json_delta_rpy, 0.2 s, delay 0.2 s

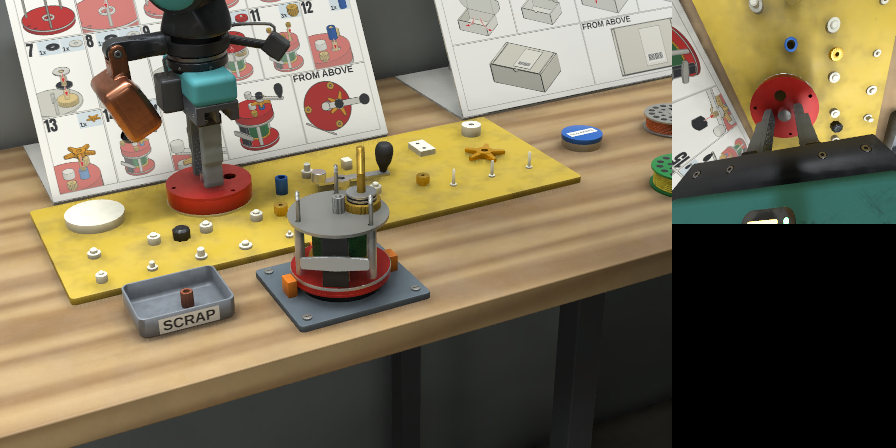R 821 276 43, 0 0 -100, -95 32 0, 28. Base. Camera -62 898 515, 66 -60 -45, -69 -73 -3

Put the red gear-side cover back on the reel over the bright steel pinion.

{"arm": {"grip": 0.08}}
